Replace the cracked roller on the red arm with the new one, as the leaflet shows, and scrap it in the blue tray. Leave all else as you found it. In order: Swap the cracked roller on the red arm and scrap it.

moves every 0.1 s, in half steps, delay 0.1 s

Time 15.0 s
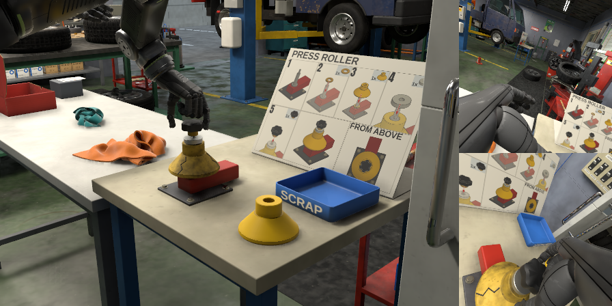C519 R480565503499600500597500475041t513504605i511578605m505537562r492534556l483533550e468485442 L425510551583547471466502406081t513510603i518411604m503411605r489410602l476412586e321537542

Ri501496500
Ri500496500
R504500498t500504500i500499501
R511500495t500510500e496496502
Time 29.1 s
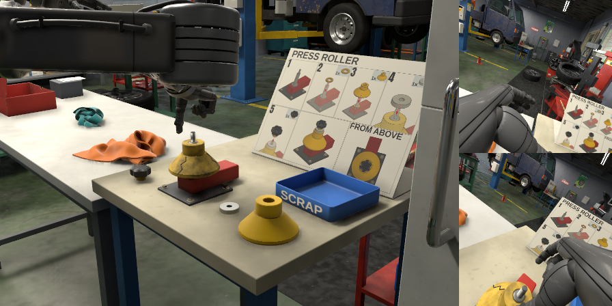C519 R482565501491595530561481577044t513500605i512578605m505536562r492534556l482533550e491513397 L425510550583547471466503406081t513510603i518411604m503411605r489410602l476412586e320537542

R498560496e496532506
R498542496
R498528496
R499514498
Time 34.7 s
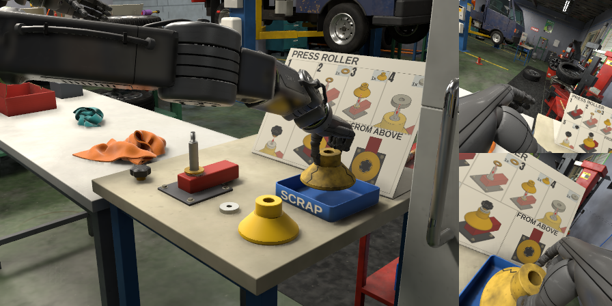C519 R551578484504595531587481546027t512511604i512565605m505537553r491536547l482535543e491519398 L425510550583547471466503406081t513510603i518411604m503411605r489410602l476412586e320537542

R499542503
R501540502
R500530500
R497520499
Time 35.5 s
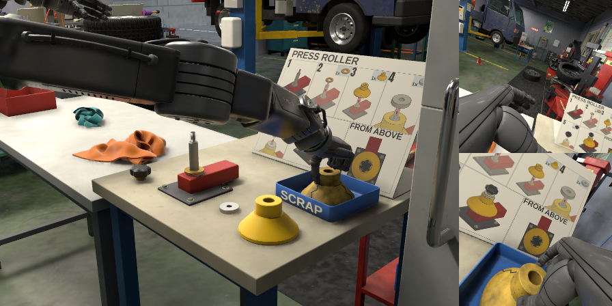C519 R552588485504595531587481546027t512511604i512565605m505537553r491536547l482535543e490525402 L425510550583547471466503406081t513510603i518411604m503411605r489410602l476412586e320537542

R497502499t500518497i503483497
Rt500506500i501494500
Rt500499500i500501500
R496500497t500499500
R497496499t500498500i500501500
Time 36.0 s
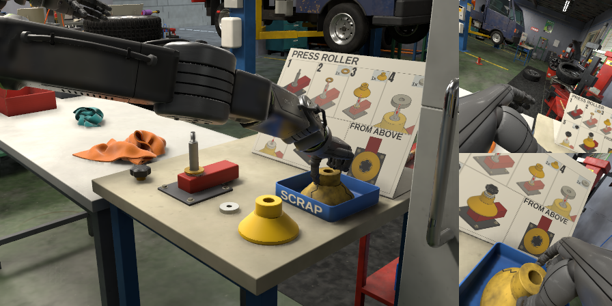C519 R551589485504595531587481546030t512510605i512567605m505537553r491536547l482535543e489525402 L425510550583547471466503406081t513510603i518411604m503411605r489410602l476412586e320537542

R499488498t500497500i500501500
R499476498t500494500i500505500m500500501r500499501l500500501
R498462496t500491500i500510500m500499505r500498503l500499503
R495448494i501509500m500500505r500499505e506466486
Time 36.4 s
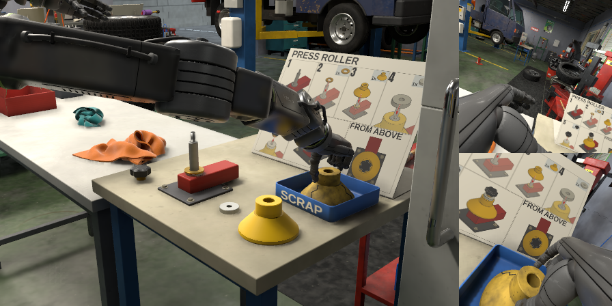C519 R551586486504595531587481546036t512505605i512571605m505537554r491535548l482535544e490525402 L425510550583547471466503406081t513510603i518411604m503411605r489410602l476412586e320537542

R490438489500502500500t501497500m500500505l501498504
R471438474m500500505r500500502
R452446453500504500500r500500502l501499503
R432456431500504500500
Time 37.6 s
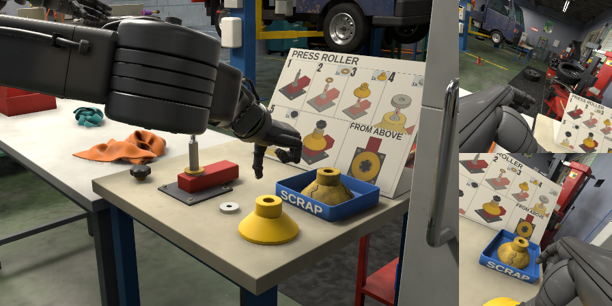C519 R521573456507595531589480540044t513500605i513578605m505536562r491534555l482533550e485516362 L425510550583547471465503406081t513510603i518411604m503411605r489410602l476412586e320537542

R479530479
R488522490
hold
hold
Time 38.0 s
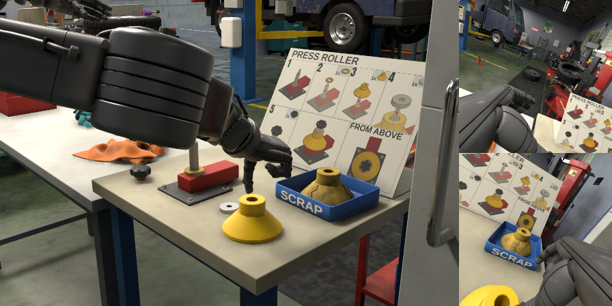C519 R518578452507595530590481539044t513500605i513578605m505536562r491534555l482533550e483518358 L425510550583547471466503406081t513510603i518411604m503411605r489410602l476412586e320537542

hold
hold
R489488501500498500500
R479482504500496500500
R465488506500494500500
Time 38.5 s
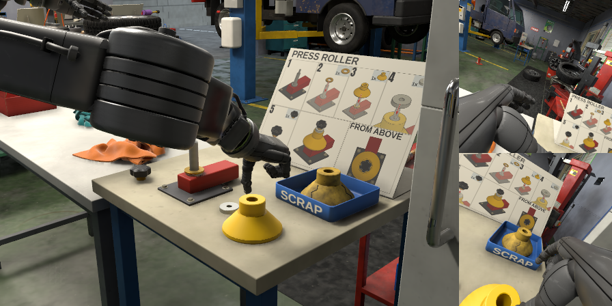C519 R517577452507595530590481540044t513500605i513578605m505536562r491534555l482533550e483518358 L425510550583547471466503406081t513510603i518411604m503411605r489410602l476412586e320537542

R457504508500494500500
R465528506500494500500
R479548504
R494552501e505516515
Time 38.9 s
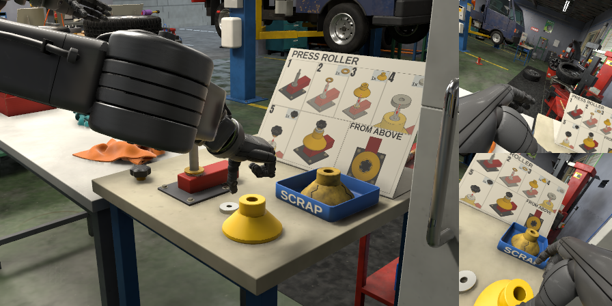C519 R511579454506595530588481543044t513500605i513578605m505536562r491534555l482533550e483519358 L425510550583547471466503406081t513510603i518411604m503411605r489410602l476412586e320537542

R497548499
R499536498
R498526496
hold
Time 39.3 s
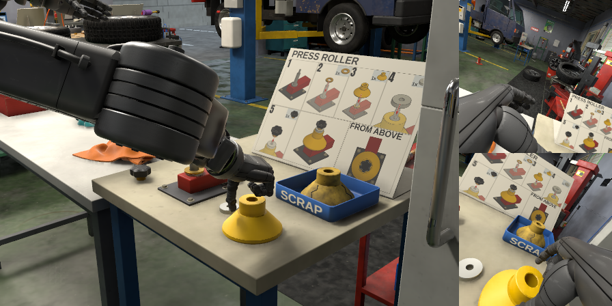C519 R510588454506595530588481544044t513500605i513578605m505536562r491534555l482533550e483522360 L425510550583547471466503406081t513510603i518411604m503411605r489410602l476412586e320537542

R499504498
hold
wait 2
R499502498t500502500i500498500
R499504498t500508500i500492500
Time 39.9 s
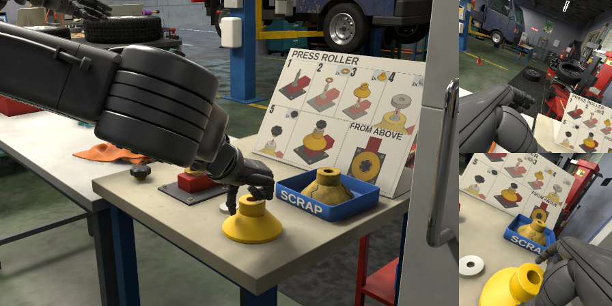C519 R510589454506595530588481544044t513500605i513578605m505536562r491534555l482533550e483523360 L425510550583547471466503406081t513510603i518411604m503411605r489410602l476412586e320537542

Rt500511500i500488500
Rt500511500i500489500
Rt500509500i500489500
Rt499497500i500499500
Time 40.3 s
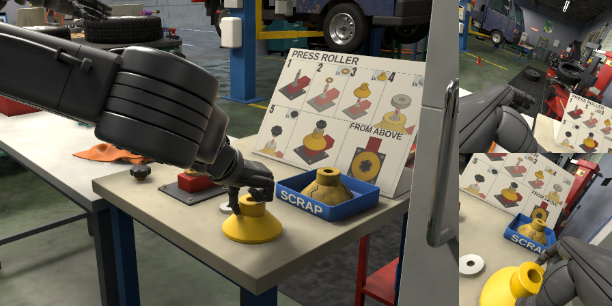C519 R511590454506595530588481544029t513510605i513568606m505536562r491534555l482533550e483523361 L425510550583547471466503406081t513510603i518411604m503411605r489410602l476412586e320537542

Rt500505500i501492499m500500499r500500499l500500499
Rt501515498i502483497m500500497r500500498l501500498
R499492498t502522496i503478495
R497482499i502479495m500500497r500500498l501500498
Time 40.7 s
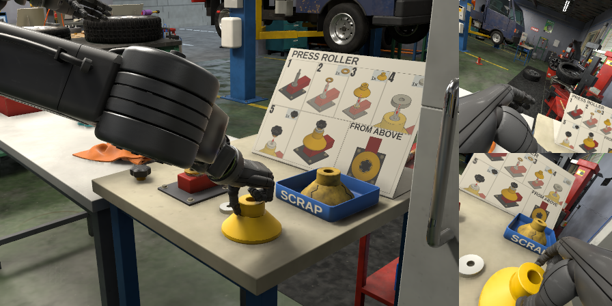C519 R511590454506595530588481544028t513510605i513566605m505537561r491534554l482533549e483523361 L425510550583547471466503406081t513510603i518411604m503411605r489410602l476412586e320537542

R498470501500498500500t502524495i502476494m500500497r500500498l501500498
R496458502500496500500r500500498
R491438509500490500500m500500497r500500498l500500498
R486418521500486500500r500500498l500500498
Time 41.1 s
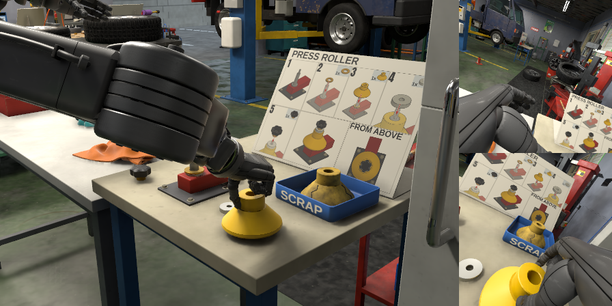C519 R510586454505595530588481545027t513511605i512565605m505537557r491534552l483533547e483521360 L425510550583547471466503406081t513510603i518411604m503411605r489410602l476412586e320537542

R477404538500482500500
R465400555500480500500m500500498r500501498l500501498e516460523
R454402570500478500500e522460545
R450412579500478500500e525466559
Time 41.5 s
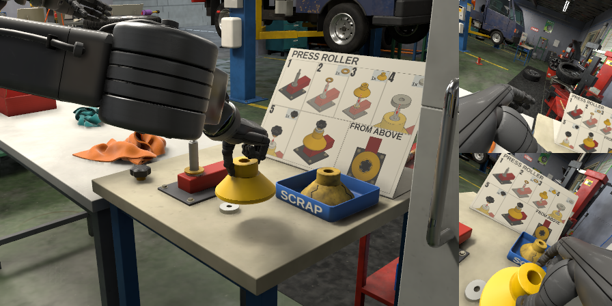C519 R507570460502595530583481553027t513511605i512565605m505537555r492534550l482533545e484516360 L425510550583547471466503406081t513510603i518411604m503411605r489410602l476412586e320537542

R452432573500480500500m500501499r500501498l500501499e523472560
R459450561500484500500
R473472536
R487486515503496501500
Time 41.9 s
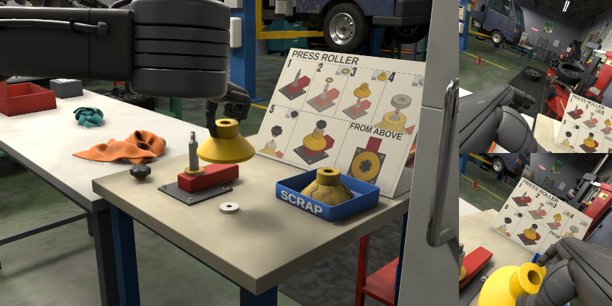C519 R499558474499596530576482563027t513511605i512565605m505537553r492535547l482534543e488510370 L425510550583547471466503406081t513510603i518411604m503411605r489410602l476412586e320537542

R496494502503498501500
hold
R498498496
Rt500524494r500501500l500501500
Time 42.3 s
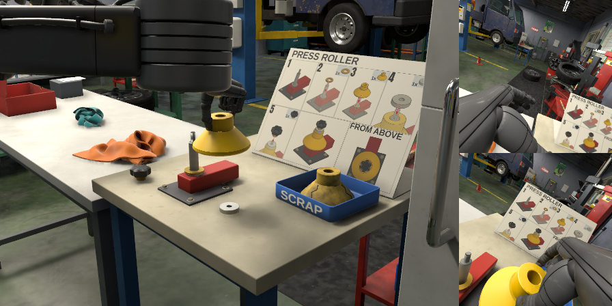C519 R497556476498595530574481564027t513511605i512565605m505538553r492536547l482534543e489510372 L425510550583547471466503406081t513510603i518411604m503411605r489410602l476412586e320537542

hold
R492492506500498500500
R484484521500494500500
R470474547500490500500
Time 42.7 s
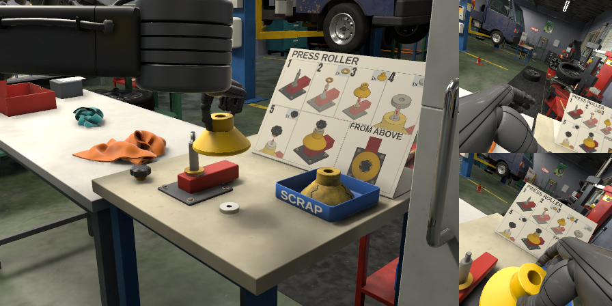C519 R497556476497595530574482565028t512511604i512565605m505538553r492536547l482535543e489510372 L425510550583547471466503406081t513510603i518411604m503411605r489410602l476412586e320537542

R454466574500484500500
R442468589500480500500e513484589
R440476590500480500500e509488594
R447490578502484499500e505492580
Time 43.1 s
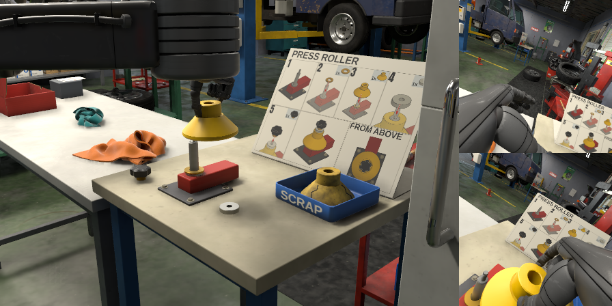C519 R490551488494595530568482571027t512511604i512565605m505538553r492536547l482535543e491508383 L425510550583547471466503406081t513510603i518411604m503411605r489410602l476412586e320537542

R460504558502488499500
R474514538502490499500
R485518519
R494516505
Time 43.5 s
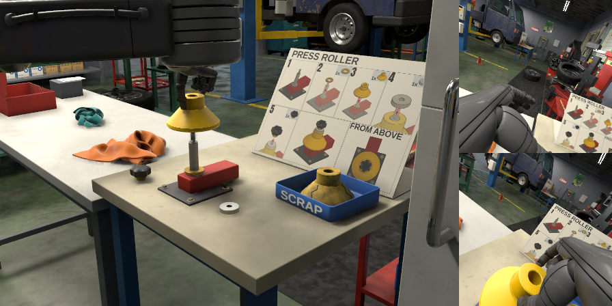C519 R482552500492595529562482577027t512511604i512565605m505538553r492536547l482535543e492507396 L425510551583547471466503406081t513510603i518411604m503411605r489410602l476412586e320537542

hold
hold
Rt503524495
hold
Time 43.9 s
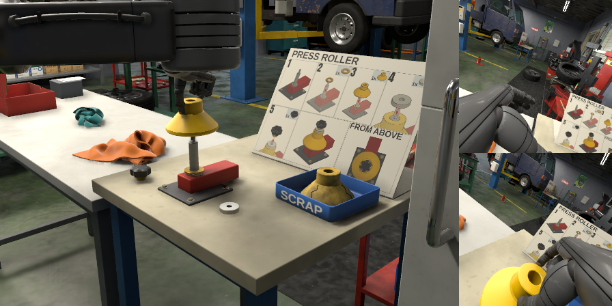C519 R481554501492595529561482577027t512511604i512565605m505538553r492536547l482535543e492509397 L425510550583547471466503406081t513510603i518411604m503411605r489410602l476412586e320537542

hold
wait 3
R501496497
hold
hold
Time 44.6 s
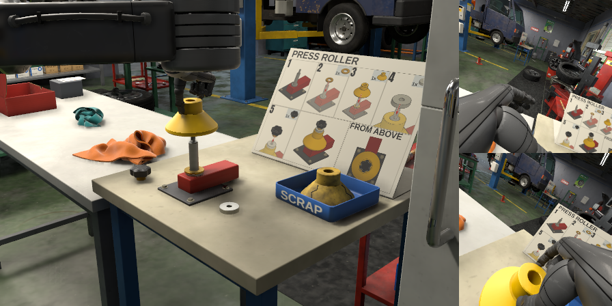C519 R482554501492595529561481577028t513511604i512565605m505538553r492536547l482535543e492509397 L425510550583547471466503406081t513510603i518411604m503411605r489410602l476412586e320537542

hold
R499500498497498499500
R498502501496498500500
R498510501
R499518498
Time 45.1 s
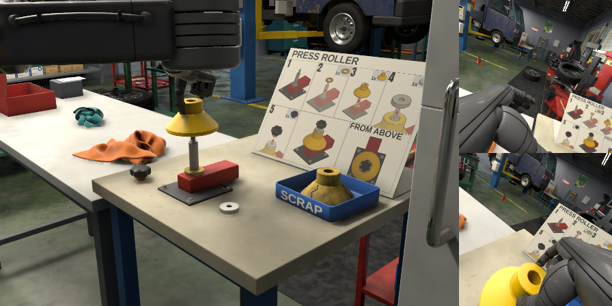C519 R482554501492596528560482578028t513511604i512565605m505538553r492536547l482535543e492509398 L425510550583547471466503406081t513510603i518411604m503411605r489410602l476412586e320537542

R499528498
R500532496
R498538496
R498540496
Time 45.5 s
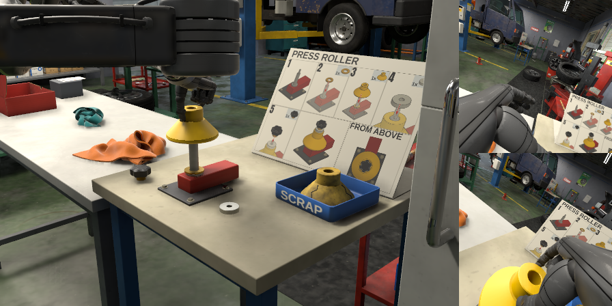C519 R482559502492596527560483578028t513511604i512565605m505538553r492536547l482535543e492511398 L425510550583547471466503406081t513510603i518411604m503411605r489410602l476412586e320537542

R498552496e497528508
R499560498e496530511
R498560496
R498550496
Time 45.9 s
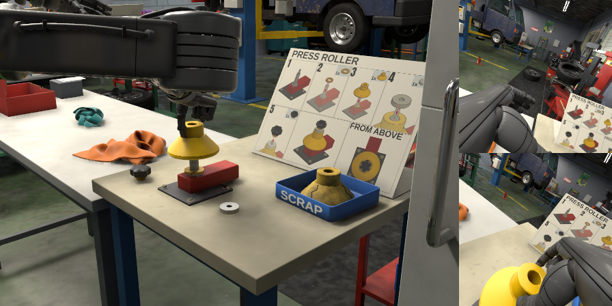C519 R482569502492596527560483578028t513511604i512565605m505538553r492536547l482535543e491516399 L425510550583547471466503406081t513510603i518411604m503411605r489410602l476412586e320537542

R498534496
R498520496
R498508496
Rt501524495
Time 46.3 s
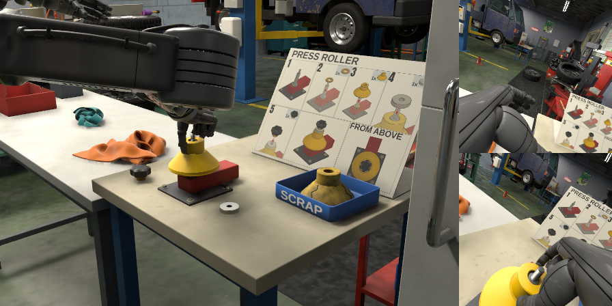C519 R482576502492596527560483578028t513511604i512565605m505538553r492536547l482535543e491521400 L425510550583547471466503406081t513510603i518411604m503411605r489410602l476412586e320537542

hold
hold
R498500496t501519497i503482496
Rt500506500i501494500
